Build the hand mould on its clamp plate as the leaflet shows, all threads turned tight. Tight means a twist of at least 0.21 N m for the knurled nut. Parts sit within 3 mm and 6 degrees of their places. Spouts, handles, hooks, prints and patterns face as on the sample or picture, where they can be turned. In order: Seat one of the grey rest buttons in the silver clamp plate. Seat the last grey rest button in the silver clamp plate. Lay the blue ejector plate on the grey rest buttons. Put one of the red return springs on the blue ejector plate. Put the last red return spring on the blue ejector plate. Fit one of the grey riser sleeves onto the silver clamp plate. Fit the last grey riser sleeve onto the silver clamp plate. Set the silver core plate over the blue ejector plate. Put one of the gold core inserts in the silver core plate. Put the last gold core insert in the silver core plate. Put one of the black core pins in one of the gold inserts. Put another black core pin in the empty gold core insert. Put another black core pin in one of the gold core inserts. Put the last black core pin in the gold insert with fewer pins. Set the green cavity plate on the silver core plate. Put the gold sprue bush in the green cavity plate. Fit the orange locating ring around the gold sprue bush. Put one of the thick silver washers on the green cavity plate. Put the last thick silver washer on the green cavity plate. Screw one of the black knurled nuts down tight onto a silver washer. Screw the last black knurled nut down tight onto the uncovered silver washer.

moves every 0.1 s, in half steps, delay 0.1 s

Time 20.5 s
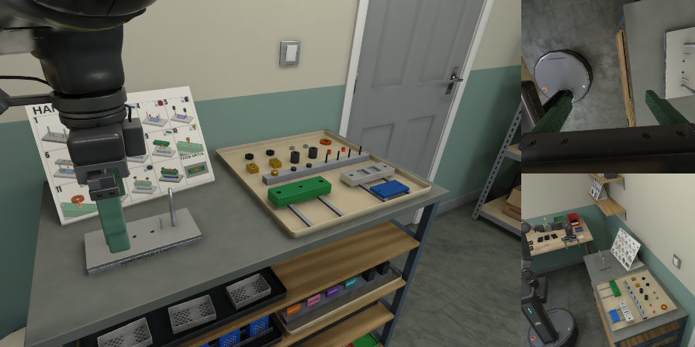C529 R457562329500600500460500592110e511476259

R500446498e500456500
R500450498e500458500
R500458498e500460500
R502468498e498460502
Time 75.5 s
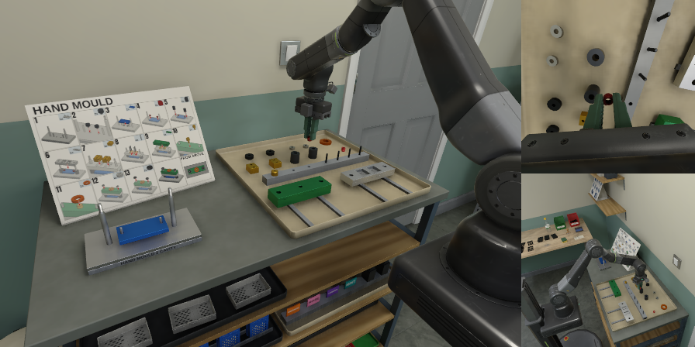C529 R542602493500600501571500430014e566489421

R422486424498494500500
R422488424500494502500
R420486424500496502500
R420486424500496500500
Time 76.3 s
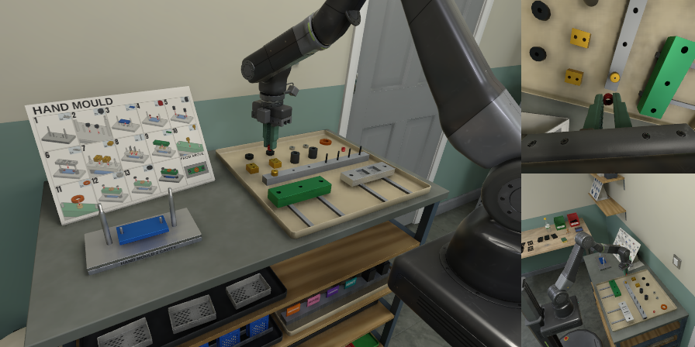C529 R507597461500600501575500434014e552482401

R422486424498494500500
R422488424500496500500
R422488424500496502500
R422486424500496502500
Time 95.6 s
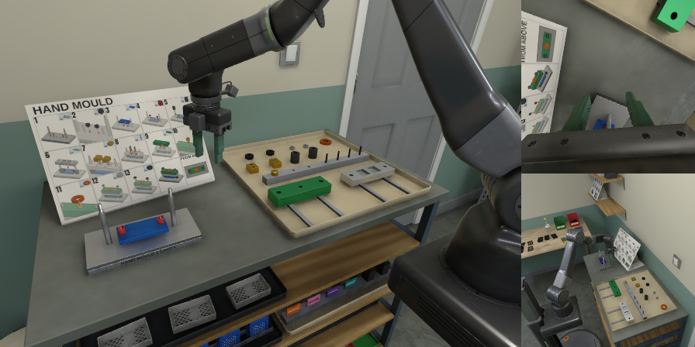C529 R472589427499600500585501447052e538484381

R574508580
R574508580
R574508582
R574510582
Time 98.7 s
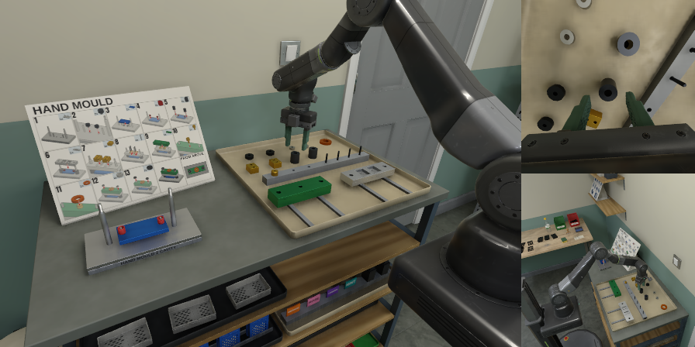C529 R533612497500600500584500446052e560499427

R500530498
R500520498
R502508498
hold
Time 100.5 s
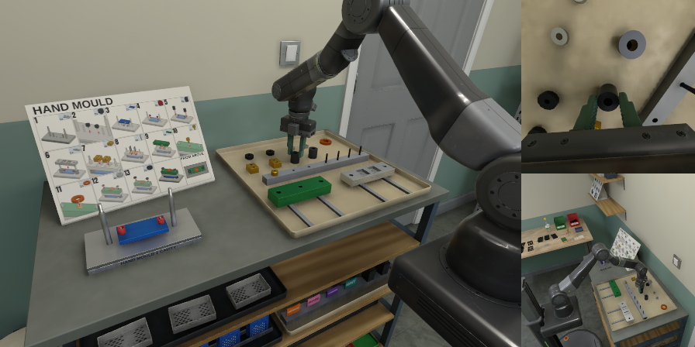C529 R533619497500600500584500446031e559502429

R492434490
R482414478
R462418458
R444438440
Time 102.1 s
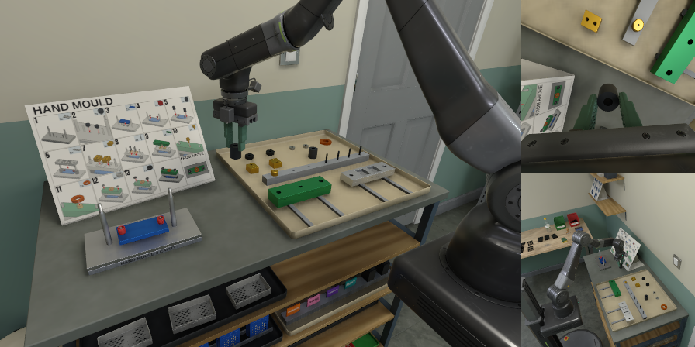C529 R483592446501600501585500447031e543485393

R428484424
R428484424
R426482422
R428482422
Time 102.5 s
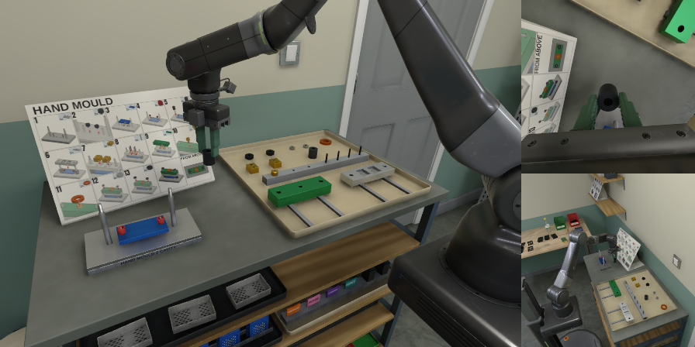C529 R467589430501600501585500447031e536487385

R428484422
R428484424
R426482422
R426482422
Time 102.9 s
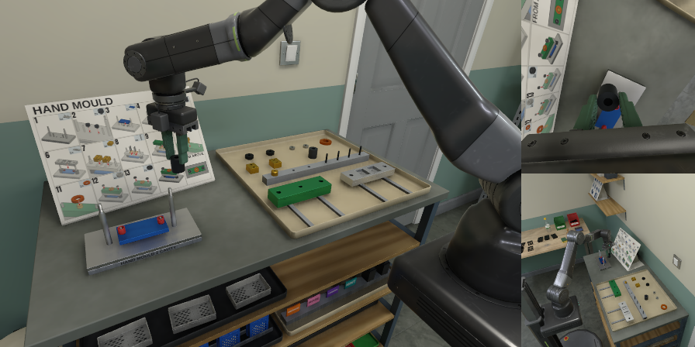C529 R451586414501600501585500447031e529492376

R428484422
R428484424
R426482424
R428484424
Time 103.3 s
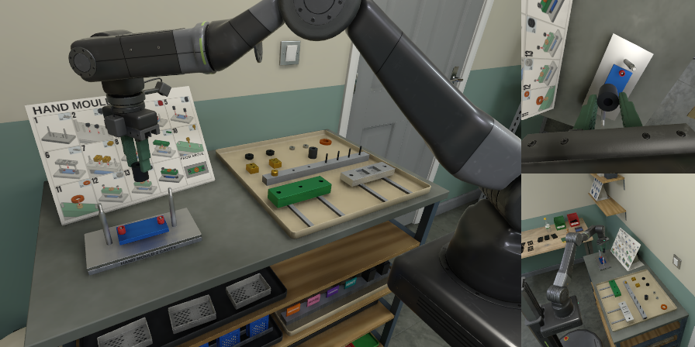C529 R435582397501600501585500447031e521500368

R432494426
R440508434
R464522458
R486528484
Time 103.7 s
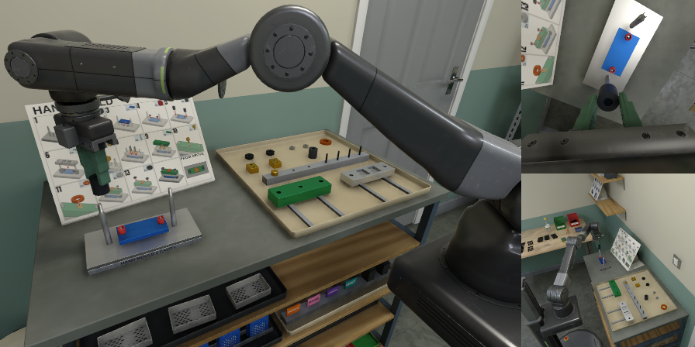C529 R420583383501600501585500447031e511515360

R502516498
R504504500
hold
hold
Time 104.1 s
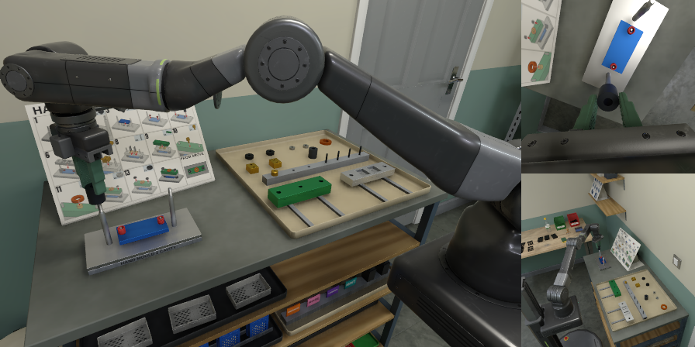C529 R420586382500600500585500447031e509518360

hold
hold
R506498500
hold
R506496500
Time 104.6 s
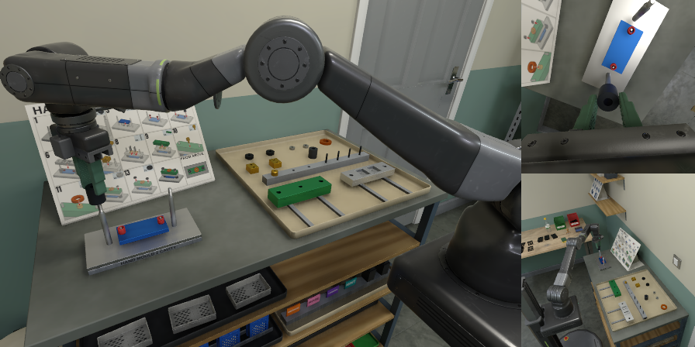C529 R420587382500600500585500447031e509518360

hold
hold
hold
R504504500
R504514500498500502500
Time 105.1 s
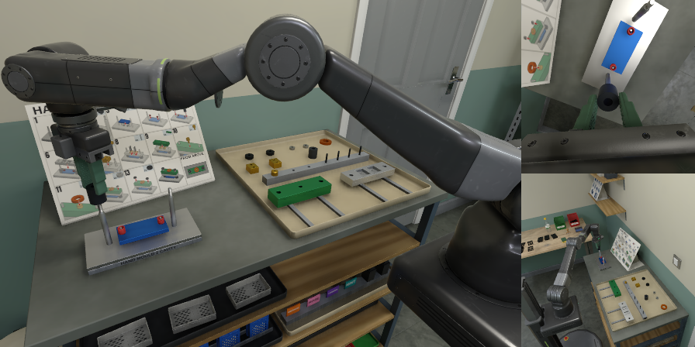C529 R420587382500600500585500447031e510517360

R502526500
R502536500
R502548498
R504556498
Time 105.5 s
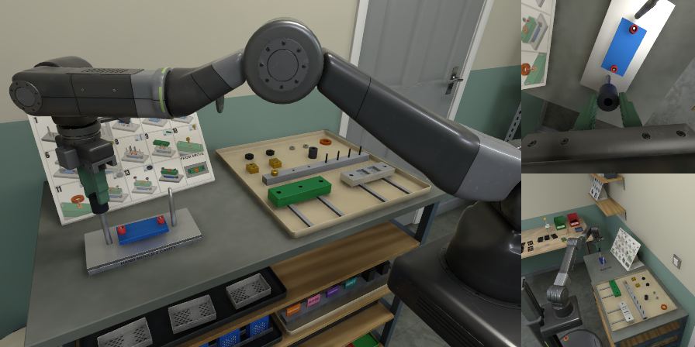C529 R420594382500600499585500447031e509518360

R504560500
R504558500
R504558500
R502552498
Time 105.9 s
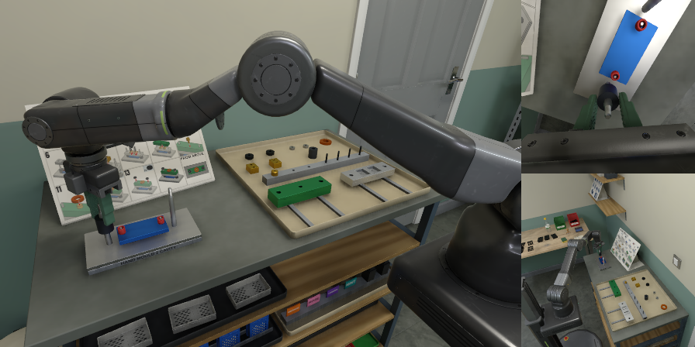C529 R420607382500600499585500447031e507523360

R502538498
R504522498
R504508500
R502502500500500500510
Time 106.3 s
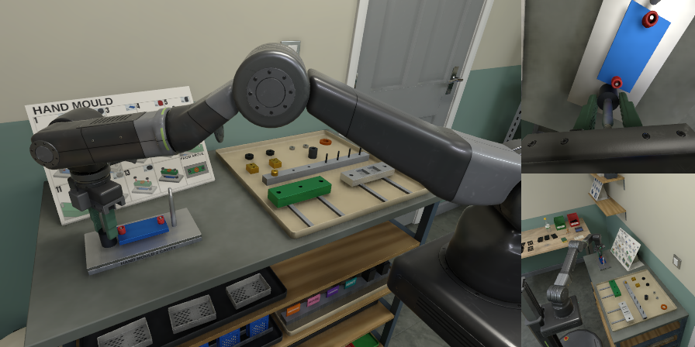C529 R420615382500600500585500447031e506527360

hold
hold
hold
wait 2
R504482498
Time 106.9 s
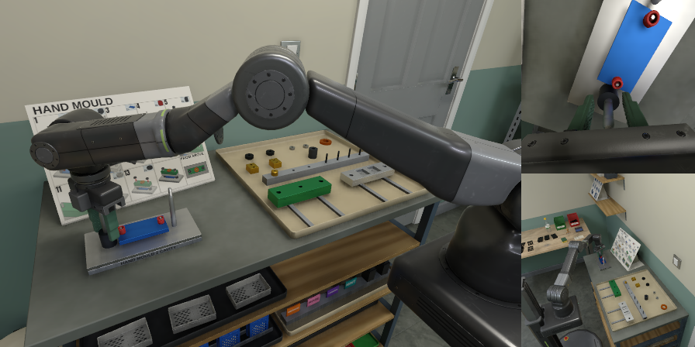C529 R420615382500600499585500447041e506528360

R504462498
R504430500
R504408500
R506394502
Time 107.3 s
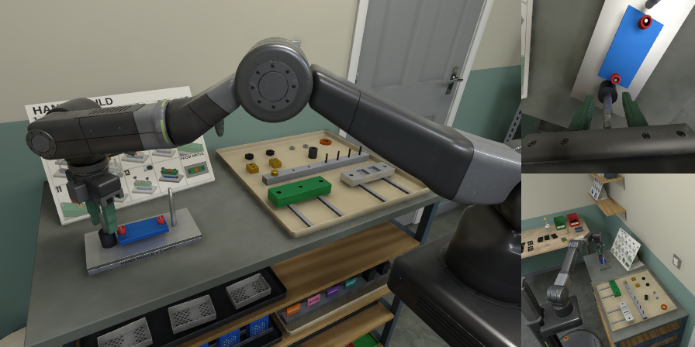C529 R420608382500600499585500447041e507524360

R512396508500500500511
R536424532
R562460558
R578486572
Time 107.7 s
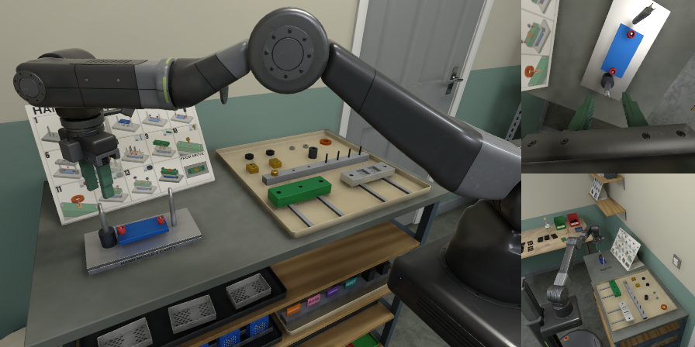C529 R423588385500600500585500447041e512513361

R582498574
R582506574
R580506574
R580506574
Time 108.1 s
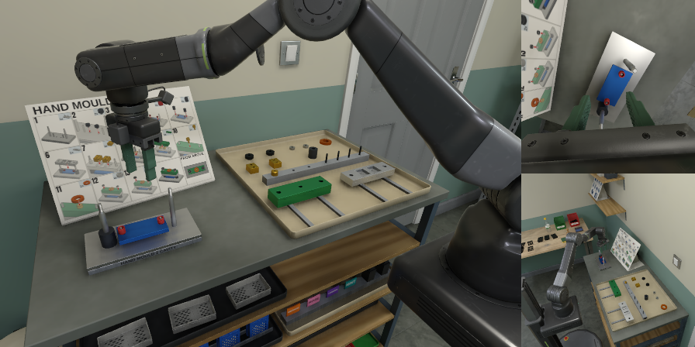C529 R439587401500600499585500447052e522499369

R582506574
R582506576
R582504576
R582504576
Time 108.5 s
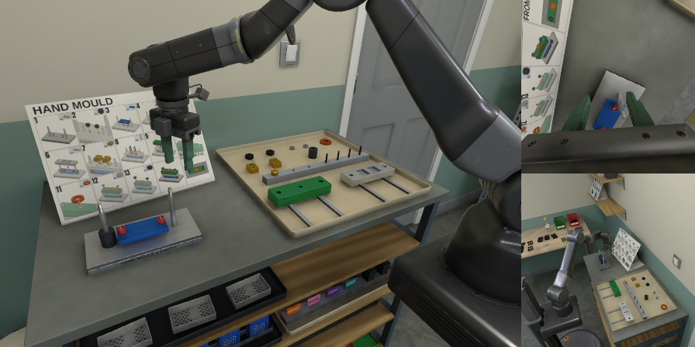C529 R456589417500600499585500447052e530491377

R582504574
R582504574
R580506574
R580506576
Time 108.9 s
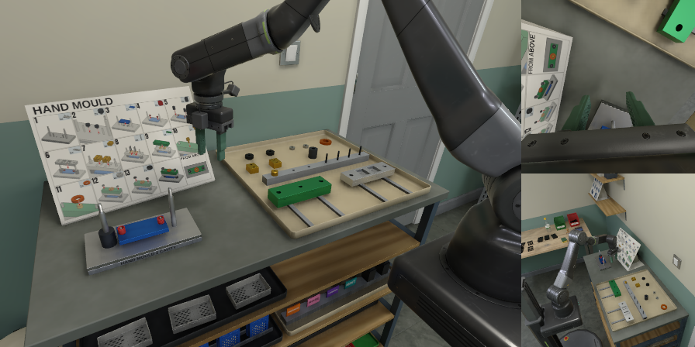C529 R473590433500600499585500447052e538486385

R582506576
R582506574
R582506574
R580506574
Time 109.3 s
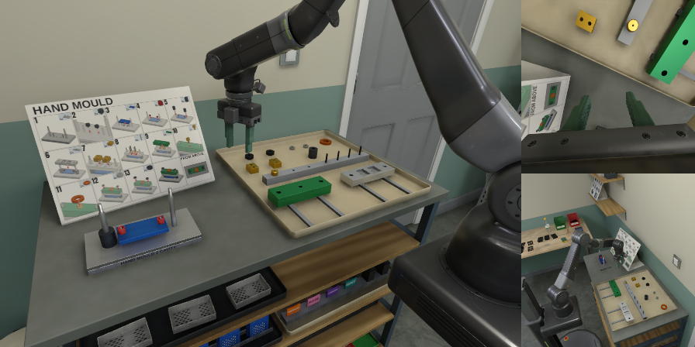C529 R490592449500600499585500447052e545484394

R582506574
R582504574
R580504576502502500500
R580506576
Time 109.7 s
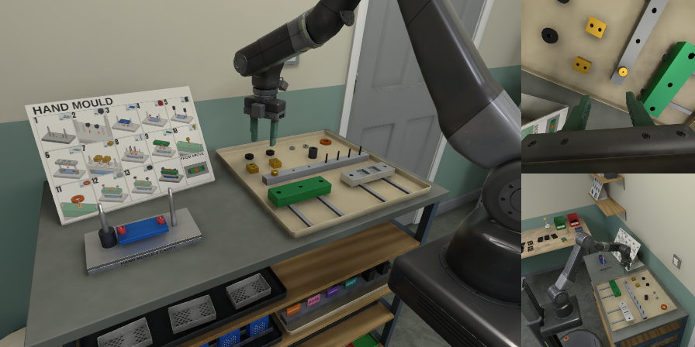C529 R507594465500600499585500447052e552484403

R580506574
R580506574
R580506574
R580506574
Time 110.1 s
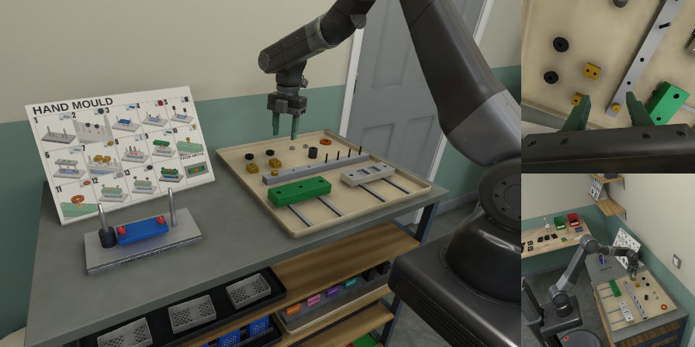C529 R523595482499600500585500447052e559486413

R582506574
R580510574
R576516572
R564540560
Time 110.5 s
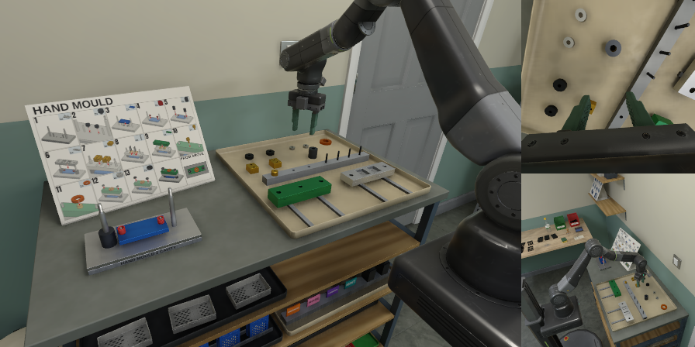C529 R540597498499600500584500446052e566490423

R550560544
R528558524
R512540508
R502520498
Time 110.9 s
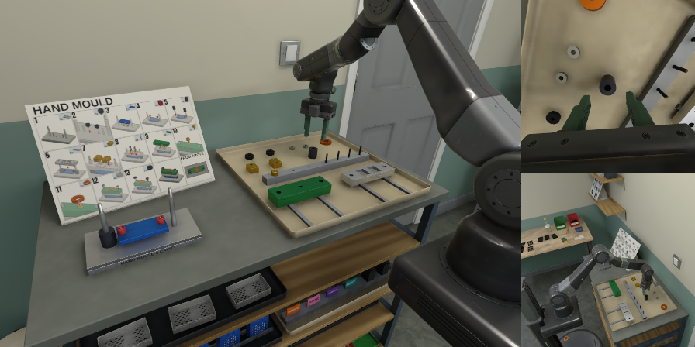C529 R551608508499600499584500446052e570499432

hold
hold
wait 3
R498500498
R496500498
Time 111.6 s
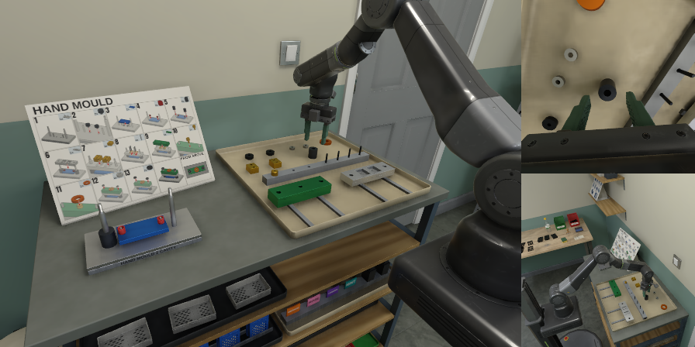C529 R551610508500600500584500447052e569500433

hold
hold
hold
R502506496
R502516496500500498500
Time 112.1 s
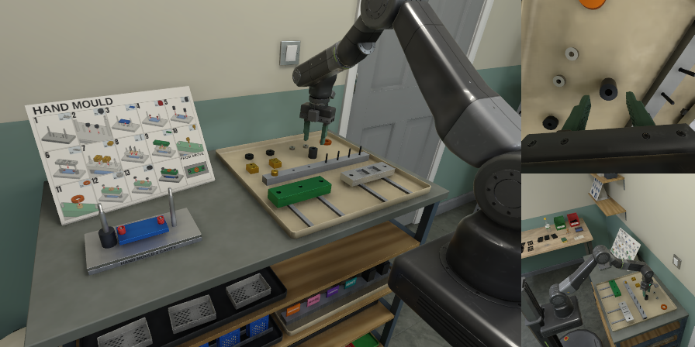C529 R551611508500600500584500447052e569500433

R502528498
R500534498
R500528498
R500518498
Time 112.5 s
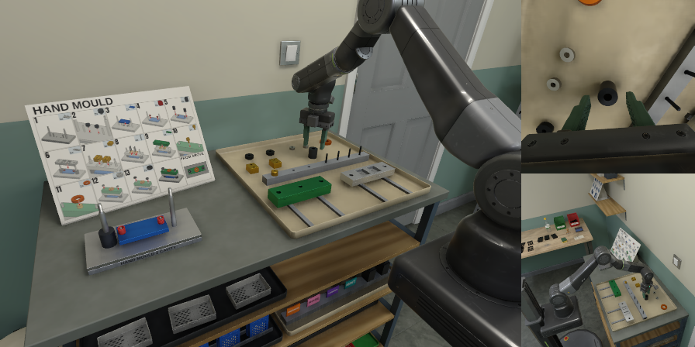C529 R551616508501600500585499447052e568503435

R502508498
hold
hold
R500498498500500500460
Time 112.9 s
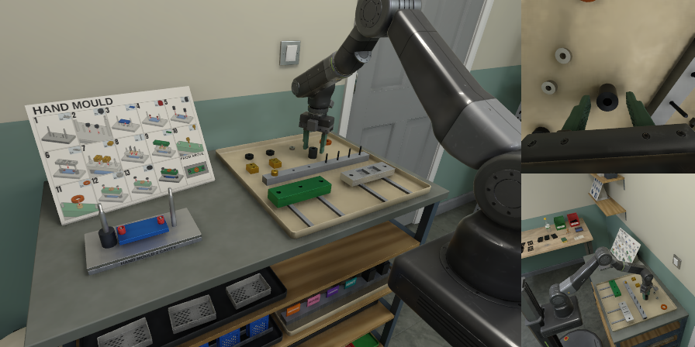C529 R551619508501600500584499447052e568504436

R500498498500500500460
R500498498500500500460
hold
R500498498500500500460
R500498498500500500468
hold
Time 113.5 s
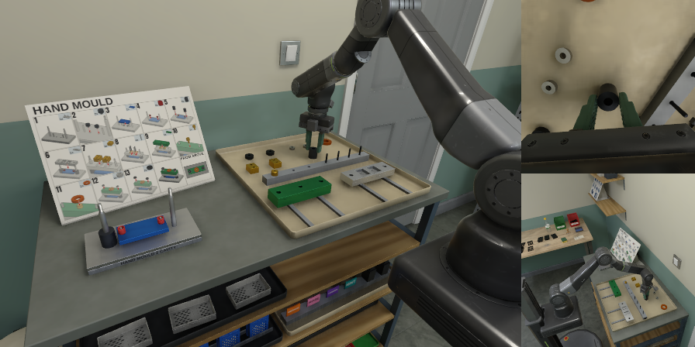C529 R551619508501600499584499447032e568505436

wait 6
R500480498
R498460496
R490430488
R478412474
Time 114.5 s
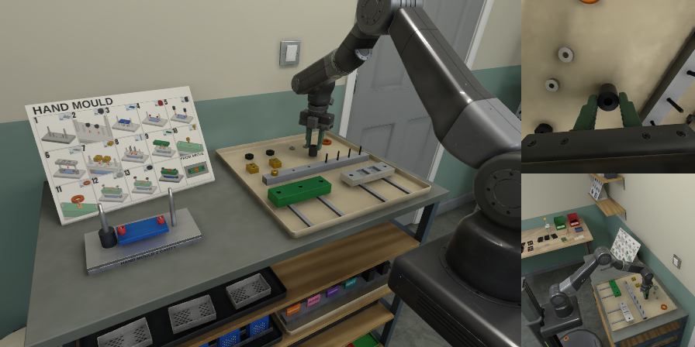C529 R550615508501600500585499447031e568502434

R458416452
R440440430
R428464420
R424476416
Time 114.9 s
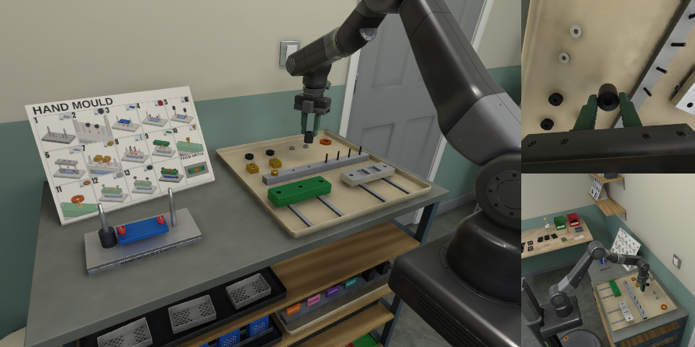C529 R542600498501600500585499447031e567491424

R424482414
R426480414
R426480416
R424482416
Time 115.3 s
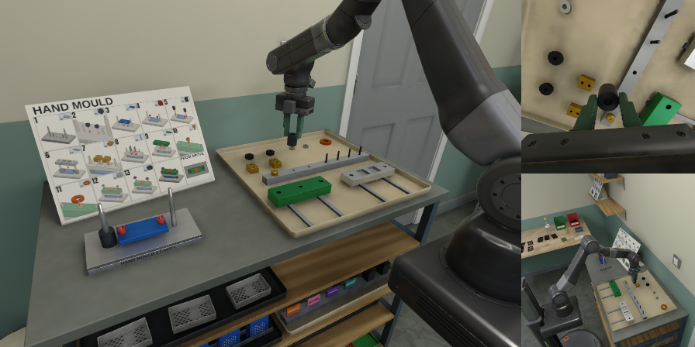C529 R526596481501600500584499447031e560485412

R424482416
R426482414
R426480414
R426480416500498502500
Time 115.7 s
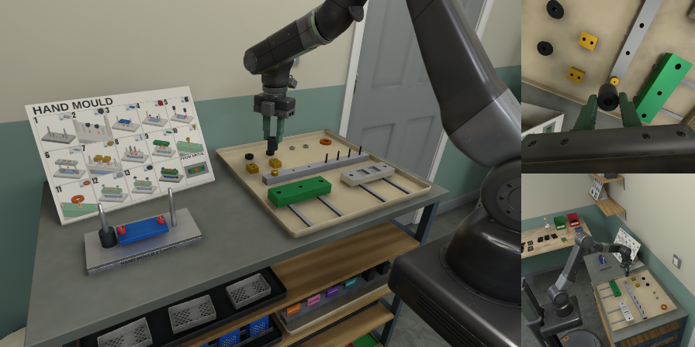C529 R510592463501600500584499447031e554481401

R426482416
R426482416
R426480416
R426480416
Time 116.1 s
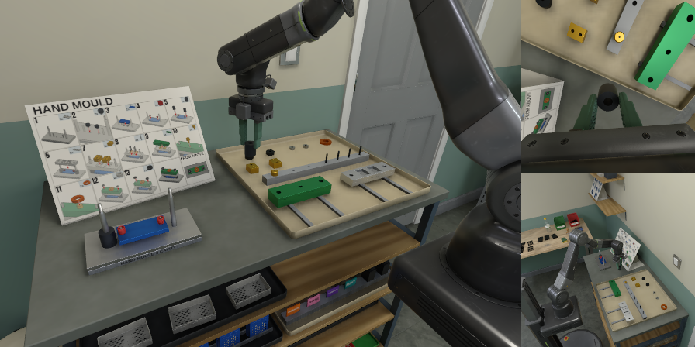C529 R493589445500600500585500447031e549479391

R426480416
R426482416
R426482416
R426482416
